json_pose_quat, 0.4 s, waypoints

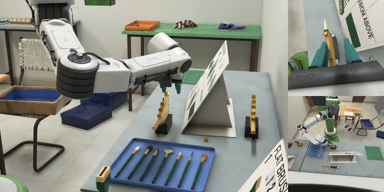R 688 140 964, 0 65 -76, 100 -1 -1, 40. Base. Camera 922 -1142 1373, -24 92 -32, 97 25 -1
{"arm": {"position": [0.688, 0.140, 0.964], "rotation": [0.245, -0.668, -0.659, -0.243], "gripper": 0.040}, "base": [0.000, 0.000, 0.000]}

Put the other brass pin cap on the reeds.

{"arm": {"position": [0.750, 0.081, 0.915], "rotation": [0.243, -0.671, -0.656, -0.247]}}
